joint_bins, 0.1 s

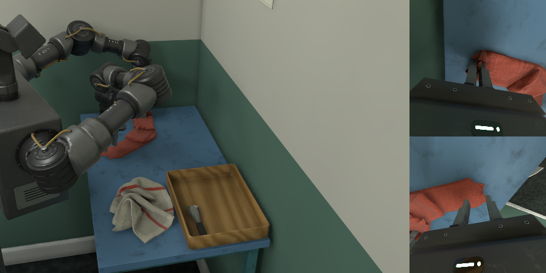R joints 105 -14 -100 96 -69 11 96, 397 119 44, 0 10 -100, -96 -26 -3, 36. L joints 104 23 -127 62 -66 29 -70, 647 308 15, -2 -6 -100, -35 -94 6, 7. Torso joints 604. Base. Camera -232 -1230 969, 53 67 -51, 80 -59 6

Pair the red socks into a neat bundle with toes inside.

126 127 124 127 130 126 128 83 128 128 128 128 128 128 128 17 128 128 128 128
